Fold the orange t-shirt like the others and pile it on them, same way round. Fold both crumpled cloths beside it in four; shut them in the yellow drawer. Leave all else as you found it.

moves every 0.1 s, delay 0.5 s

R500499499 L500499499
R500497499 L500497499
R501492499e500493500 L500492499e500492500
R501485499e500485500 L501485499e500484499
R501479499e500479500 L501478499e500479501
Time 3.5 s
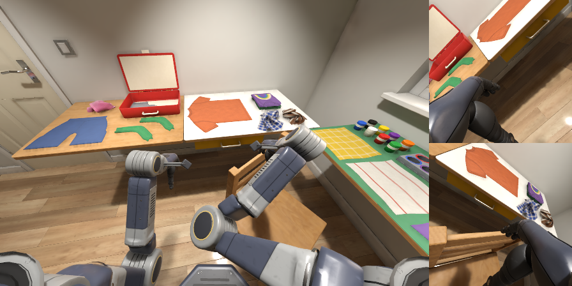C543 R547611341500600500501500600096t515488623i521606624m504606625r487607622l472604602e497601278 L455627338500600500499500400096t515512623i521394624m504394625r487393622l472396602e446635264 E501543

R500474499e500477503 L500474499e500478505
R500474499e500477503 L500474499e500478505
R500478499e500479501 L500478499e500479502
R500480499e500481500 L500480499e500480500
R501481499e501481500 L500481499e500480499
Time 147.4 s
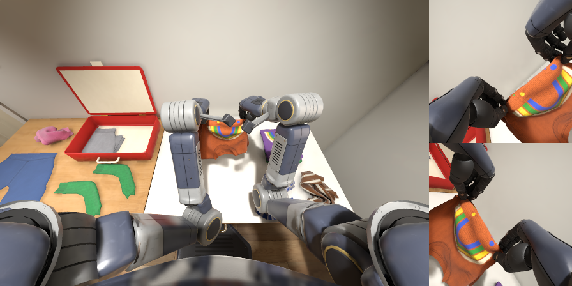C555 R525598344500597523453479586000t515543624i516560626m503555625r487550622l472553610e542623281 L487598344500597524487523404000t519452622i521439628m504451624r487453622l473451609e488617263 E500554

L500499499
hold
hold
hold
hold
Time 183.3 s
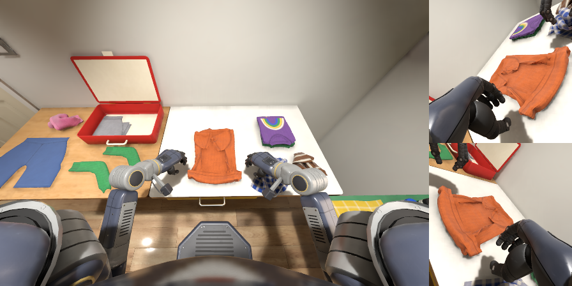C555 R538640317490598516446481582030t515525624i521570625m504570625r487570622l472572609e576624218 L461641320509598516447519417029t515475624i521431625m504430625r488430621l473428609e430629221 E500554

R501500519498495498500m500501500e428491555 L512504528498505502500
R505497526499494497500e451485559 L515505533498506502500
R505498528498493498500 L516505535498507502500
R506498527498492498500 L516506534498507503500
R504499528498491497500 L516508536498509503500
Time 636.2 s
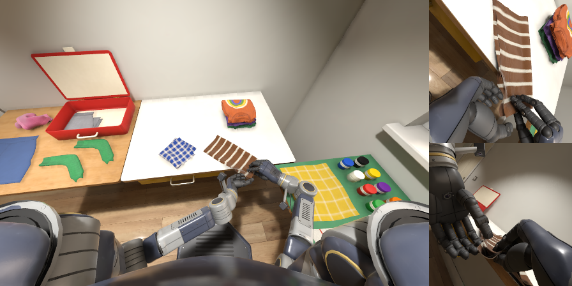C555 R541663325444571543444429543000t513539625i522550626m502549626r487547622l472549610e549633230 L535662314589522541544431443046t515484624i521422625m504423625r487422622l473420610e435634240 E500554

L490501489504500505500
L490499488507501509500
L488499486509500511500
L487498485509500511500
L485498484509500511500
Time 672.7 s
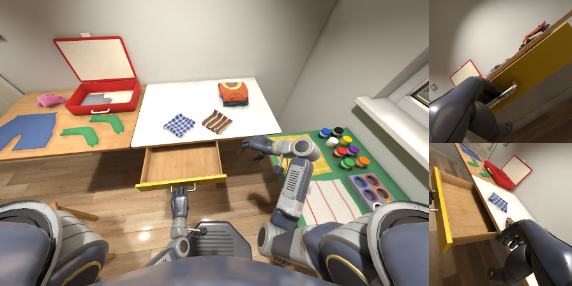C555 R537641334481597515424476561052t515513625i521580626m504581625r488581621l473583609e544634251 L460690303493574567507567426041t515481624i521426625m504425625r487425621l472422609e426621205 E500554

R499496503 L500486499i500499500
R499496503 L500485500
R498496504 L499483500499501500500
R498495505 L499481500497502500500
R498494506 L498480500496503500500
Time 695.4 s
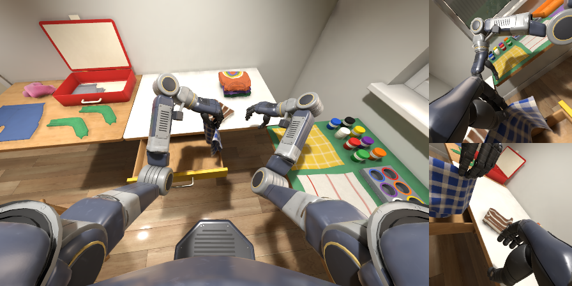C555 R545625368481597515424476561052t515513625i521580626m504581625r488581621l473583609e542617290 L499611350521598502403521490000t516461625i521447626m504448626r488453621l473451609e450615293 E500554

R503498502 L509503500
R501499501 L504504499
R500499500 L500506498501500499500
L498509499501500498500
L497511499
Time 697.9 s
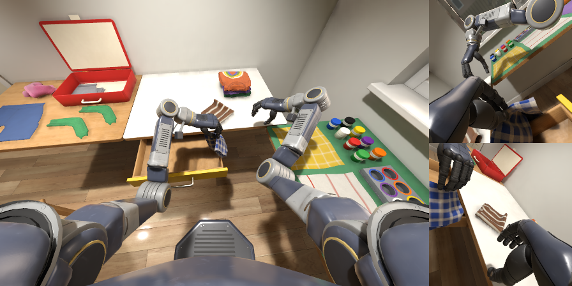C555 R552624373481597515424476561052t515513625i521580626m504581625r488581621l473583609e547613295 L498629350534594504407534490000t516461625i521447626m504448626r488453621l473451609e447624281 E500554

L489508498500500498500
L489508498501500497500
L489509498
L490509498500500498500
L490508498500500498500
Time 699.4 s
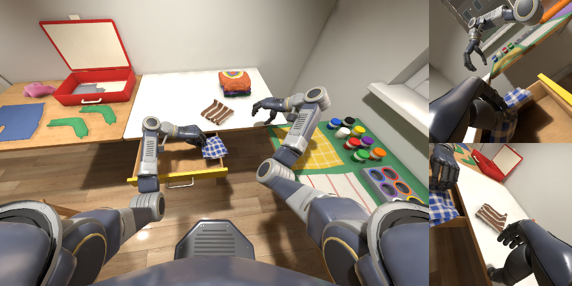C555 R552623373481597515424476561052t515513625i521580626m504581625r488581621l473583609e547613295 L481644348545589504411545491000t516461625i521447626m504448626r488453621l473451609e443628274 E500554

L492509499500500499500
L492509498500500499500
L493508498501500499500
L496505499500500499500
L499501499
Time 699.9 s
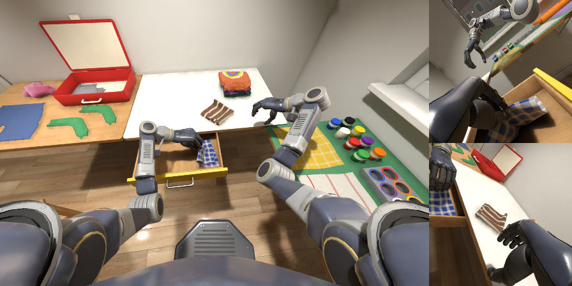C555 R552623373481597515424476561052t515513625i521580626m504581625r488581621l473583609e547613295 L477648348548588505413548491000t516461625i521447626m504448626r488453621l473451609e442628273 E500554

L500499499
hold
hold
hold
R500499498
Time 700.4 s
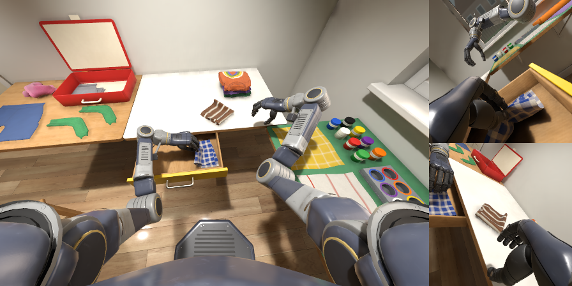C555 R552623373481597515424476561052t515513625i521580626m504581625r488581621l473583609e547613295 L473653347550587505414550491000t516461625i521447626m504448626r488453621l473451609e441628272 E500554

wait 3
R500499499 L498502499501500499500
L496505499
L495506499500500499500
L495505499500500499500
L495505499500500498500
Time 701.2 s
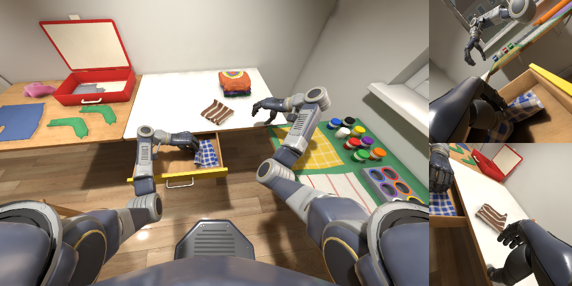C555 R552623373481597515424476561052t515513625i521580626m504581625r488581621l473583609e547613295 L473653347550587505414550491000t516461625i521447626m504448626r488453621l473451609e441628272 E500554

L495506498
L495506498500500499500
L495505499501500499500
L496505499501500498500
L496506499
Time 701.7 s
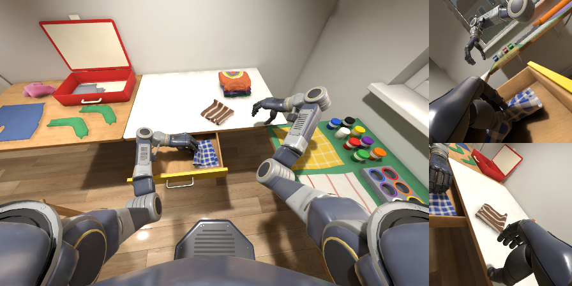C555 R552623373481597515424476561052t515513625i521580626m504581625r488581621l473583609e547613295 L471655347551586505415551491000t516461625i521447626m504448626r488453621l473451609e440628272 E500554

L495506498500500499500
L495505499500500499500
L495505499500500499500
L495505499500500499500
L495506498500500499500
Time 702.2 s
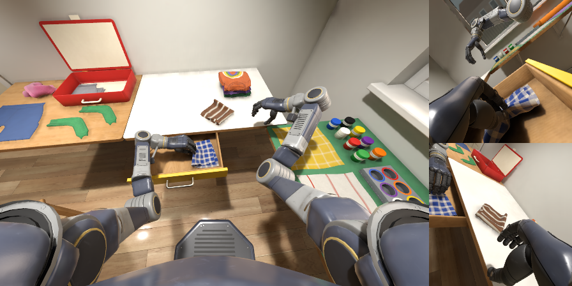C555 R552623373481597515424476561052t515513625i521580626m504581625r488581621l473583609e547613295 L469659347554584506416554492000t516461625i521447626m504448626r488453621l473451609e439628273 E500554

L495505499
L495505499500500499500
L495505499
hold
hold
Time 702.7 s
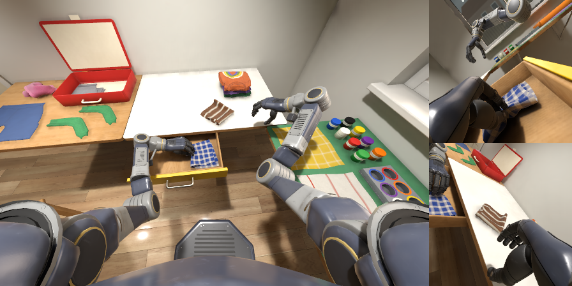C555 R552623373481597515424476561052t515513625i521580626m504581625r488581621l473583609e547613295 L466662347556583506418556491000t516461625i521447626m504448626r488453621l473451609e438627274 E500554

hold
hold
L501499499t503468484i499517492m501508495r500496501l499497501
Lt501488494i500501498m500497498r500492500l499492501
L501498499t500507499i501490499m500488500r499483501l500482500
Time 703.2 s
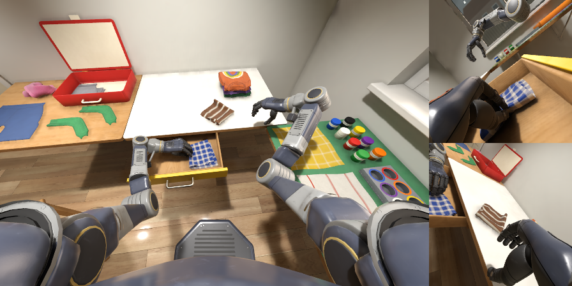C555 R552623373481597515424476561052t515513625i521580626m504581625r488581621l473583609e547613295 L464665346557582506419557491000t516461625i521447626m504448626r488453621l473451609e437627275 E500554

Lt501512500i503488500m500487500r500487500l500483500
L501498499t500515501i502488500m500488500l500490500
L501498499t500509501i501494500m500495500r500495500l500496499
Lt500502500i500499500r500496500
L500498499m500501500
L501498499l500499500
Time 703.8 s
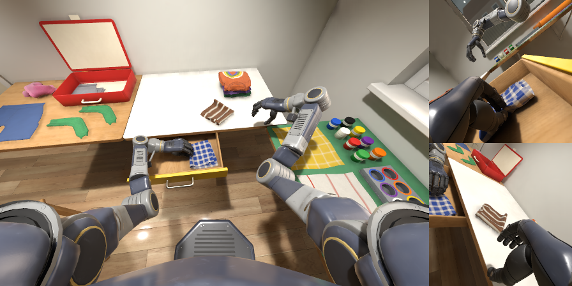C555 R552623373481597515424476561052t515513625i521580626m504581625r488581621l473583609e547613295 L464664346557582506418557491005t515462623i520442625m504441625r487442622l472440610e437627274 E500554

hold
hold
hold
L497499499
L494499499
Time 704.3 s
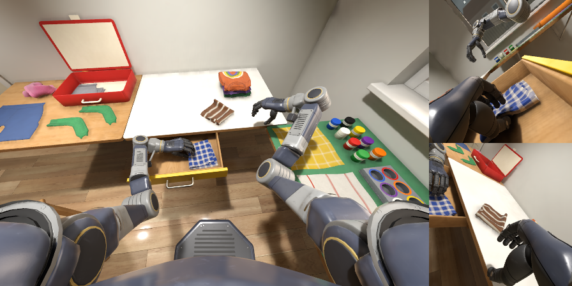C555 R552623373481597515424476561052t515513625i521580626m504581625r488581621l473583609e547613295 L464664346557582506418557491024t515473624i521434625m504434625r487434622l472432609e437627274 E500554

L493499499
L493499498
L493498498
L493498499
L493498499
L493497499
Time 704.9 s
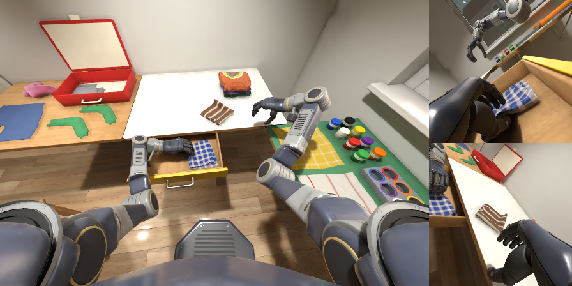C555 R552623373481597515424476561052t515513625i521580626m504581625r488581621l473583609e547613295 L463664346557582506418557491023t515472624i521434625m504434625r487434622l472432609e437627274 E500554

L494496498500500501500
L494494498500499502500
L493492498500499503500
L493489498500499503500
L494487499500499503500
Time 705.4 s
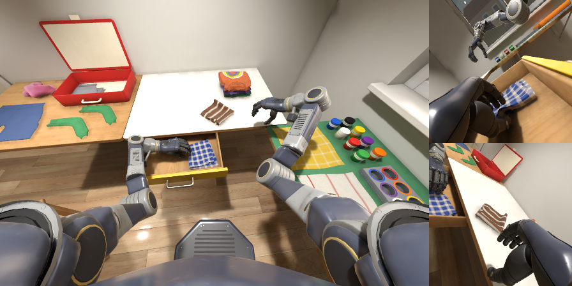C555 R552623373481597515424476561052t515513625i521580626m504581625r488581621l473583609e547613295 L459663346557582506418557491023t515472624i521434625m504434625r487434622l472432609e436627275 E500554

L494485499500499503500
L493483498500499503500
L493484498499499502500
L496490498499499501500
hold
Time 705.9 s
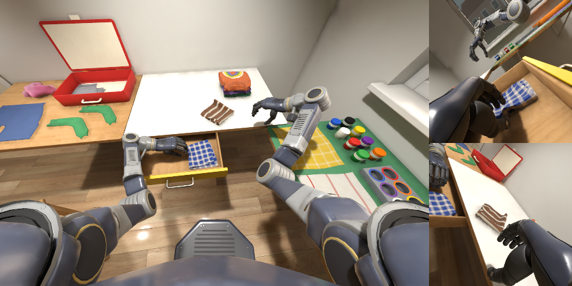C555 R552623373481597515424476561052t515513625i521580626m504581625r488581621l473583609e547613295 L455659345553584507416554490023t515472624i521434625m504434625r487434622l472432609e435627274 E500554

hold
hold
R492499503t500506500i500492500m500492500r500495500l500495500 L498492497500498500500
R484499508i500490500m500490500 L495485495500496501500
R480500511i500495500m500495500r500495500l500495500 L494483494500496501500
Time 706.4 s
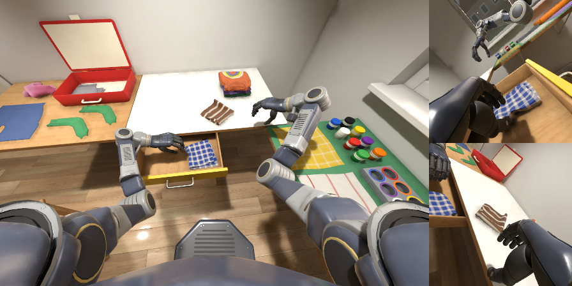C555 R552623373481597515424476561052t515513625i521580626m504581625r488581621l473583609e547613295 L452652345550587507414550488023t515472624i521434625m504434625r487434622l472432609e435627274 E500554

R480501511t500505500i500496500m500496500r500495500l500495500 L495483493500496501500
R480501511t500504500r500495500l500495500 L496484492500495501500
R480501511i500497500m500499500 L497484492500495501500
R480501511t501510498i500494499m500496499 L497484492500496501500
R479501512t500501500i500500499m500499500e490493504 L497484492499496501500
R479502513i500501500 L497484491499495501500
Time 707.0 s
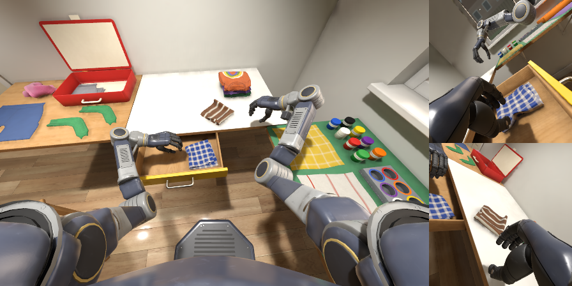C555 R546623376481597515424476561039t515518625i521572626m504572625r488576621l473578609e545612296 L451647344548587509414549484023t515472624i521434625m504434625r487434622l472432609e435628272 E500554

R478503512500500499500 L498485490500493501500
R478503512m500501500 L499485489500493501500
R478503513500500499500 L499485489500494501500
R478505513499500499500 L499486489499494501500
R478506514 L499486489499493501500
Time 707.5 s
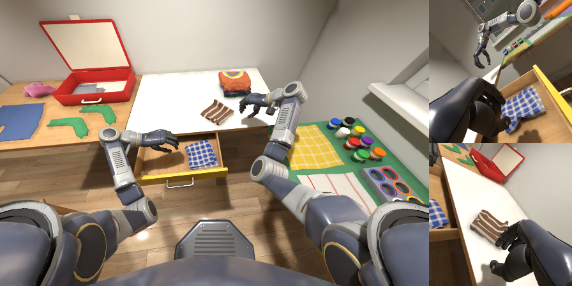C555 R535625383481597515424476561027t516527624i521567625m504569625r488571621l473573609e541610297 L448639340545588513415547476023t515472624i521434625m504434625r487434622l472432609e437629268 E500554

R477506514500500499500 L499486488499493501500
R478505512 L499486488500494501500
R487503507500501500500 L500492492500496500500
R496501502 L501497497
L501499499
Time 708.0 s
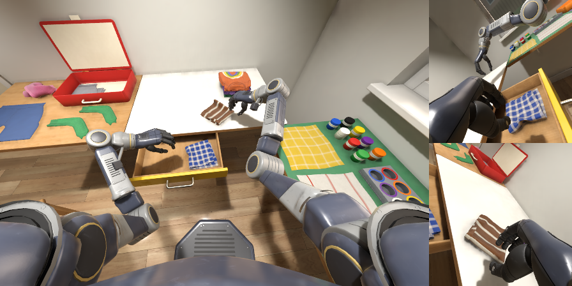C555 R523627391483598514424478561032t515523625i521570626m504570625r488571621l473573609e537606300 L447631335542589518418545466023t515472624i521434625m504434625r487434622l472432609e439631263 E500554

hold
hold
hold
R502499499
R504499498 B500500502
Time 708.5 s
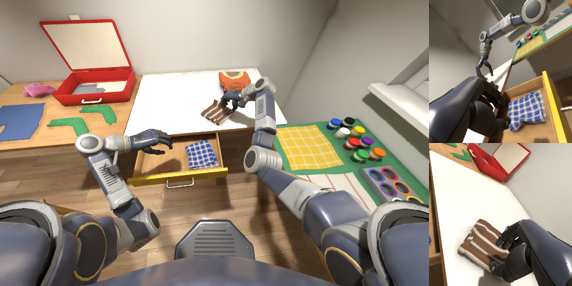C555 R514630397484598513424479562032t515523625i521570626m504570625r488571621l473573609e535603303 L447626331539590521421544458023t515472624i521434625m504434625r487434622l472432609e440632259 E500554

R507499498500501500500 B500500505
R509499498 B500500507
R511499498500502500500 B500500509
R514500497500503500500 B500500511
R517500496500503500500 B500500514
R519499496500503500500 B500500515
R520499496500503500500 B500500517
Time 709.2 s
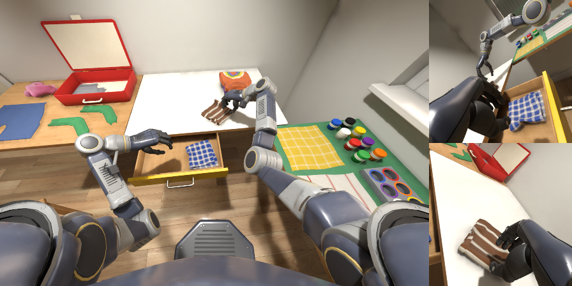C555 R516630396484598513424479562032t515523625i521570626m504570625r488571621l473573609e535603302 L447626330539590521421544458023t515472624i521434625m504434625r487434622l472432609e440632259 E500554

R523499496500504500500 B500500518
R524499495500504500500 B500500520
R525499494500504500500 B500500521
R526500493500504500500 B500500522
R527499492500504500500 B500500523
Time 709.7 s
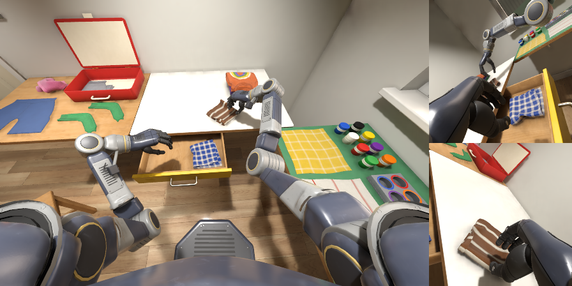C555 R524630395484598514427479566032t515523625i521570626m504570625r488571621l473573609e538605301 L447626331539590521421544458023t515472624i521434625m504434625r487434622l472432609e440632259 E500554

R528499492500505500500e505503499 B500500523
R527500491500505500500 B500500523
R527500491500505500500 B500500523
R527499491500504500500 B500500523
R526499490500504499500 B500500523
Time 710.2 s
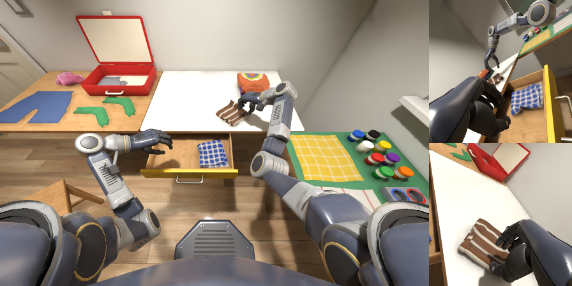C555 R537630393485598515433479571032t515523625i521570626m504570625r488571621l473573609e542608300 L447626331539590521421544458023t515472624i521434625m504434625r487434622l472432609e440632259 E500554

R525499490500505499500 B500500522
R523499490500504500500 B500500521
R522499491500504500500 B500500519
R521500491500504500500 B500500518
R519500491500503500500 B500500517
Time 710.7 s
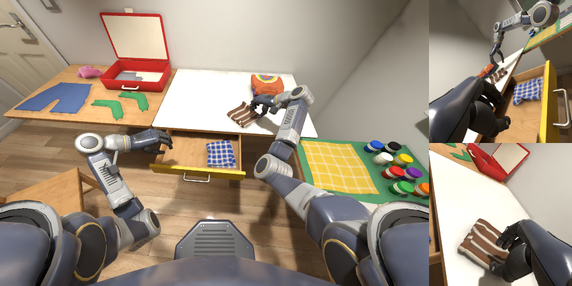C555 R552630388486598517439479576032t515523625i521570626m504570625r488571621l473573609e545610298 L447626331539590521421544458023t515472624i521434625m504434625r487434622l472432609e440632259 E500554

R516499492500503500500 B500501515
R514499493 B500501513
R512499494500502500500 B500500511
R509499495500502500500 B500499509
R507500496 B500500506
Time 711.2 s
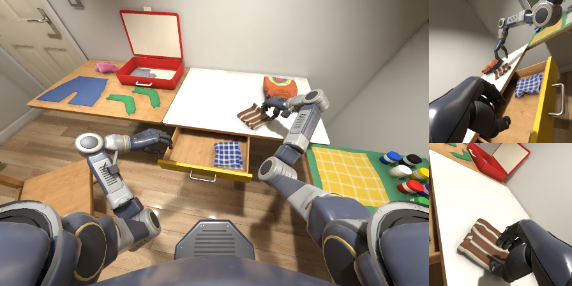C555 R565630384489598518446479581032t515523625i521570626m504570625r488571621l473573609e549612296 L447626331539590521421544458023t515472624i521434625m504434625r487434622l472432609e440632259 E500554

R505500497 B500500504
hold
hold
R500499499
hold
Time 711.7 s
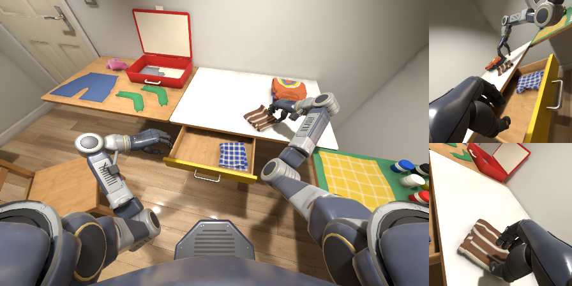C555 R572629381489598518449479584032t515523625i521570626m504570625r488571621l473573609e551613295 L447626331539590521421544458023t515472624i521434625m504434625r487434622l472432609e440632259 E500554

R500499499500501500500
hold
R500499499500500500500
hold
hold
R499507501
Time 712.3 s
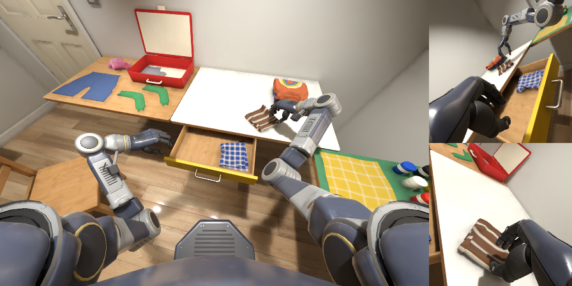C555 R573630380489598518449479584032t515523625i521570626m504570625r488571621l473573609e551613295 L447626331539590521421544458023t515472624i521434625m504434625r487434622l472432609e440632259 E500554

R498515502500501500500
R498518502
R499516502
R499513501
R499511500500501500500
R499509500
R500508499
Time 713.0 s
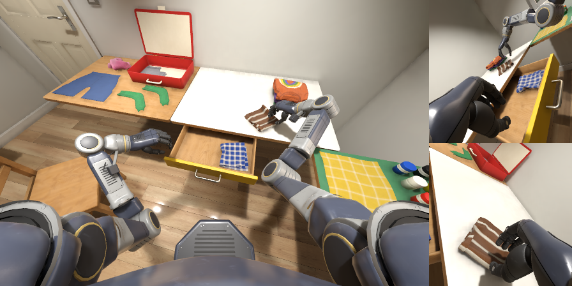C555 R573633381490598518450479584032t515523625i521570626m504570625r488571621l473573609e551614294 L447626331539590521421544458023t515472624i521434625m504434625r487434622l472432609e440632259 E500554

R500507499
R500506499
R500505499
R500505499
R500503499
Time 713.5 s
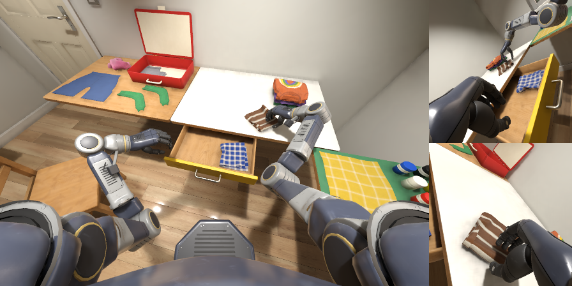C555 R572640382490598518451479585032t515523625i521570626m504570625r488571621l473573609e551616292 L447626331539590521421544458023t515472624i521434625m504434625r487434622l472432609e440632259 E500554

R500502499
hold
hold
R500502500t500506500i500494500m500495500r500496500l500495500
R499502501501500501500
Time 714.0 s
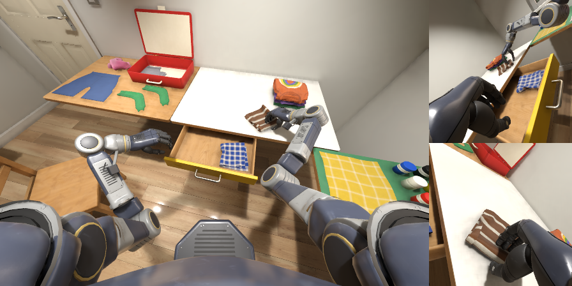C555 R572644382490598518451479585032t515523625i521570626m504570625r488571621l473573609e551617292 L447626331539590521421544458023t515472624i521434625m504434625r487434622l472432609e440632259 E500554

R498502502502500501500i500494500r500496500l500495500
R498502501t500505500i500494500m500495500r500496500l500495500
R498502501501500501500t500504500i500494500m500495500r500496500l500495500
R498502501502500501500t500504500i500494500r500496500l500495500
R498502502t500505500i500494500m500495500r500496500l500495500
R498502501501500501500i500494500m500495500r500496500l500495500
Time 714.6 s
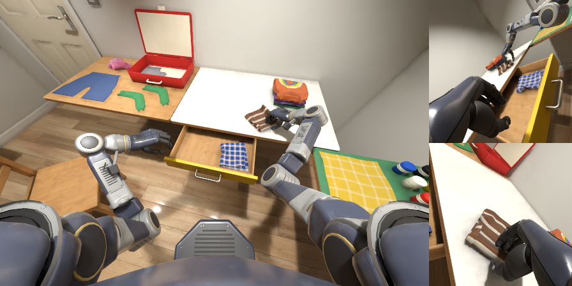C555 R573644382489598518451479585025t515527625i521566626m504567625r488568621l473569609e551617292 L447626331539590521421544458023t515472624i521434625m504434625r487434622l472432609e440632260 E500554

R498502501t499505500i500493500m500495500r500496500l500495500
R498502501501500501500t500505500i500493499m500495500r500496500l500495500
R498502502502500501500t500506500i500492498m500495500r500496500l500495500
R498502502t500502499m500494499r500495500l500495500
R498503502501499501500i499496499m500494500r500495500l500495500
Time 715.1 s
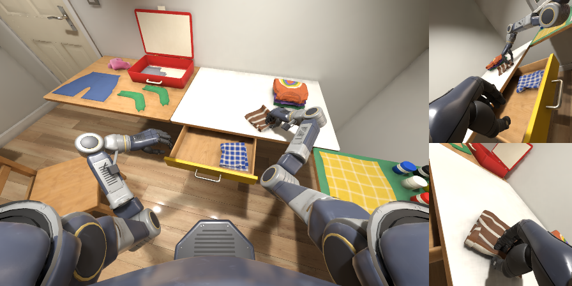C555 R572644383488597521452476584012t516533625i521558626m504561625r488562621l473562609e551617292 L447626331539590521421544458023t515472624i521434625m504434625r487434622l472432609e440632260 E500554

R498503502m500494500r500495500l500495500
R499503501501500500500t501504499m500494500r500495500l500496500
Rt501513497i499493498m500497498r500494500
Rt503527490i498485494m501494495
Rt505539482i498478490m501491493
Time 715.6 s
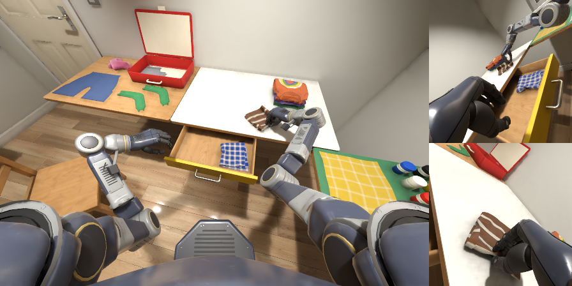C555 R571644385487596523452474584005t515534626i522553626m504555626r488557621l473555609e551617292 L447626331539590521421544458023t515472624i521434625m504434625r487434622l472432609e440632260 E500554

Rt507541479i498476488m501489493
R499502499m501489494
Rt507539480
hold
Ri497478489
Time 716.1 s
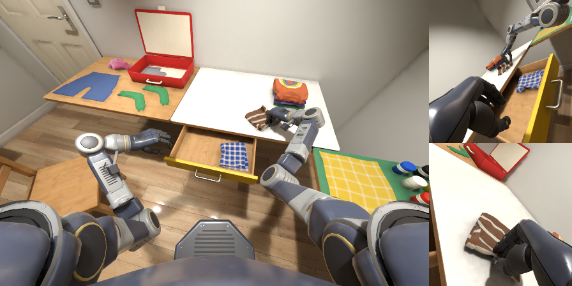C555 R571644385487596524452473583002t513534625i520552626m504551626r487548622l473549609e551617292 L447626331539590521421544458023t515472624i521434625m504434625r487434622l472432609e440632260 E500554

hold
hold
R499500498
R499498498500499501500
R499497498501499501500
